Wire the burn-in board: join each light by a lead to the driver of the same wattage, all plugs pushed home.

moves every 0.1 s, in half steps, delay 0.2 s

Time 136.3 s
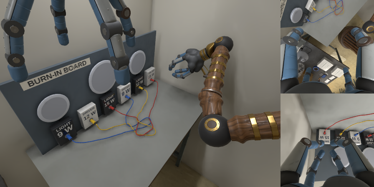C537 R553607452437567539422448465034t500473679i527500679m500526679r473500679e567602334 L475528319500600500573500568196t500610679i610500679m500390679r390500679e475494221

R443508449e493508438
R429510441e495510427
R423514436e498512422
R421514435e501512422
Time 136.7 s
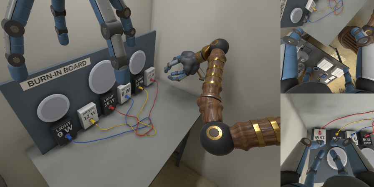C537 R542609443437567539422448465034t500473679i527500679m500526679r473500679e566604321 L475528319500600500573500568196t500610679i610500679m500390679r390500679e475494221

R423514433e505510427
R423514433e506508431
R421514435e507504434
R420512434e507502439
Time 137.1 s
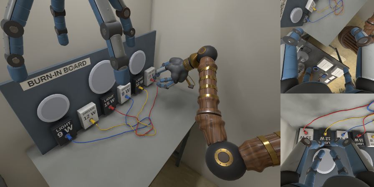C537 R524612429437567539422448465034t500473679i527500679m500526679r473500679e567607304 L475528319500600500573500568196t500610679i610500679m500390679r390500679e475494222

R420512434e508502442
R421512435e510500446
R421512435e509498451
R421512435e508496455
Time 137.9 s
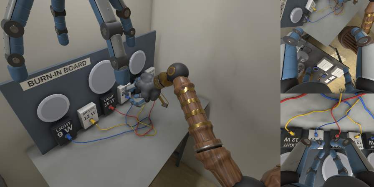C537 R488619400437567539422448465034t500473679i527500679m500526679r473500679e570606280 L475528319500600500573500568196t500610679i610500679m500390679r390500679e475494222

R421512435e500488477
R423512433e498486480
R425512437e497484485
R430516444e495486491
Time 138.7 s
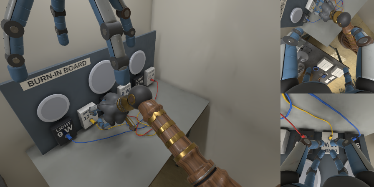C537 R454627374437567539422448465034t500473679i527500679m500526679r473500679e570601273 L475528319500600500573500568196t500610679i610500679m500390679r390500679e475493222

R491536508
R497526508
R498518506t500503500i497500500m500497500r503500500
R499510504t500503499i496500498m500496498r504500498
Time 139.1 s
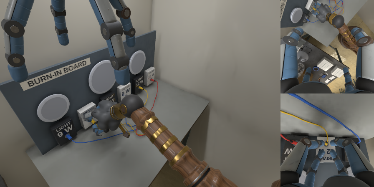C537 R450636375437567539422448465034t500473679i527500679m500526679r473500679e570603276 L475528319500600500573500568196t500610679i610500679m500390679r390500679e475493222

R500506503t500507497i489500495m500489495r511500495
Rt500502499i497500499m500497499r503500499
Rt500505498i493500497m500493497r507500497
Rt500498502i504500503m500504503r496500503
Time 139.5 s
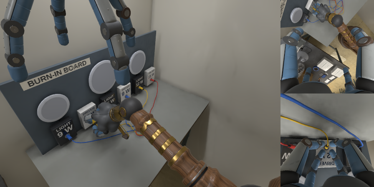C537 R449638375437567539422448465022t500478677i520500676m500520676r480500676e570604277 L475528319500600500573500568196t500610679i610500679m500390679r390500679e475493222

Rt500504502i498500503m500498503r502500503
Rt500505502i497500503m500501503r500500503
Rt500504498i494500497m500494497r507500497
Rt500502500i498500500m500497500r503500500
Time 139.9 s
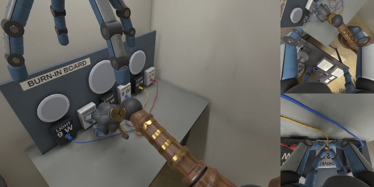C537 R449638375437567539422448465020t500480679i521500679m500520679r480500679e570604277 L475528319500600500573500568196t500610679i610500679m500390679r390500679e475493222

Rt500501499i497500499m500498499r502500499
Rt500506498i492500497m500494497r507500497
Rt500508496i488500494m500490494r511500494
Rt500506497i491500495m500493496r507500496
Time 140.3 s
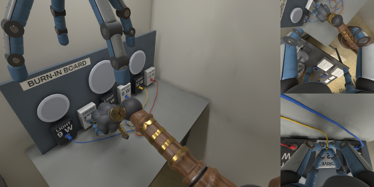C537 R449638375437567539422448465013t500484678i516500678m500516678r484500678e570604277 L475528319500600500573500568196t500610679i610500679m500390679r390500679e475493222

Rt500506497i490499495m500494497r507500496
Rt500507496i488499493m500492496r509500495
Rt500508496i487499493m500491495r510500494
hold
R502498501
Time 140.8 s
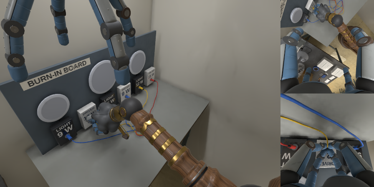C537 R449638375437567539422447465005t500487677i514501677m500511675r488500676e570604277 L475528319500600500573500568196t500610679i610500679m500390679r390500679e475493222

R498498503r510500494
R496498505t500508496i486499492m500491495r511500494
R495498506t500510494i484499490m500489493r513500492
R493498509t500512493i481499489m500487492r515500491
R490498510i480499488m500486491r516501490
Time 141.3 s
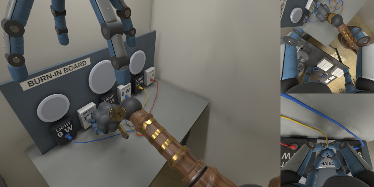C537 R449638376437567539422448465004t500487677i514501677m500510675r489499676e570603278 L475528319500600500573500568196t500610679i610500679m500390679r390500679e475494222

R490500510
R490500510
hold
hold
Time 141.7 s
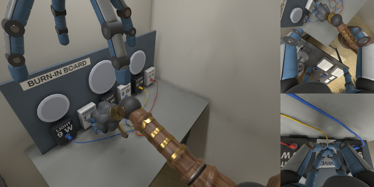C537 R449637376437567539422448465003t500486677i514501677m502509674r491498675e569603279 L475528319500600500573500568196t500610679i610500679m500390679r390500679e475494222

R496502505t500511494i483499490m498490494r511502493
R502502501t500504497i491499495m498498499r503502498
R503500500t500492501i506499500m499512504r489502503
Rt500494502i505498502m499511505r490502504e497494500
R503496500t500489502i512498502m499517505r484501504
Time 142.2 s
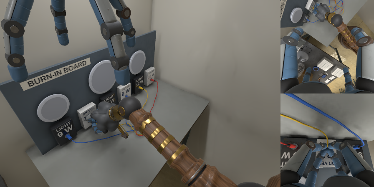C537 R449638376437567539422448465004t500486677i514502678m501509674r490499675e570603278 L475528319500600500573500568196t500610679i610500679m500390679r390500679e475494222

R505492497t500491501i511499501
R508488496t500494500i507500500m500507500
R509484495m500502500
R512474492
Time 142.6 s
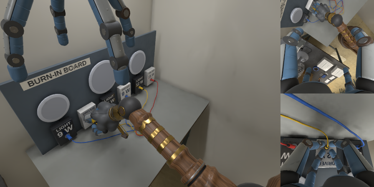C537 R449637376437567539422448465032t500474679i525500679m500526679r475500679e569603277 L475528319500600500573500568196t500610679i610500679m500390679r390500679e475493222

R514466488
R522460485
R528462481e504492475
R528470487e503492480
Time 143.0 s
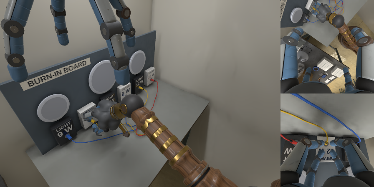C537 R451631374437567539422447465034t500473679i527500679m500527679r473500679e570602274 L475528319500600500573500568196t500610679i610500679m500390679r390500679e475493222

R527480496
R538480500
R554474500
R564466497
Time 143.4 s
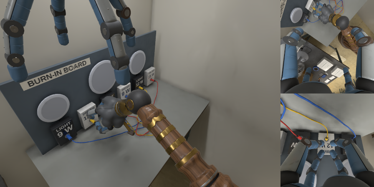C537 R457625371437567539423447465034t500473679i527500679m500527679r473500679e572602269 L475528319500600500573500568196t500610679i610500679m500390679r390500679e475493222

R568462495e514504476
R567464497e510500477
R560468499e508500483
R544478499
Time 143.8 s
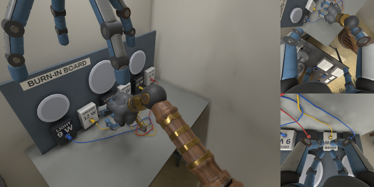C537 R471618371436567539423447465034t500473679i527500679m500527679r473500679e576604264 L475528319500600500573500568196t500610679i610500679m500390679r390500679e475494222

R528486500
R516492500
hold
hold
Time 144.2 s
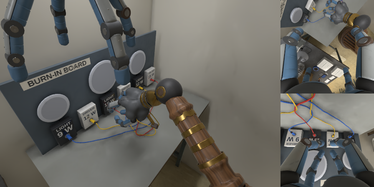C537 R479614370437567539423447465034t500473679i527500679m500527679r473500679e578605262 L475528319500600500573500568196t500610679i610500679m500390679r390500679e475494222

hold
hold
hold
hold
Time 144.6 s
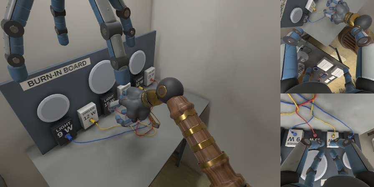C537 R479614370437567539422447465034t500473679i527500679m500527679r473500679e578605262 L475528319500600500573500568196t500610679i610500679m500390679r390500679e475494222

hold
hold
hold
hold
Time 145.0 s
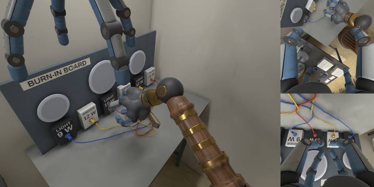C537 R479614370437567539422447465034t500473679i527500679m500527679r473500679e578604262 L475528319500600500573500568196t500610679i610500679m500390679r390500679e475494222

done
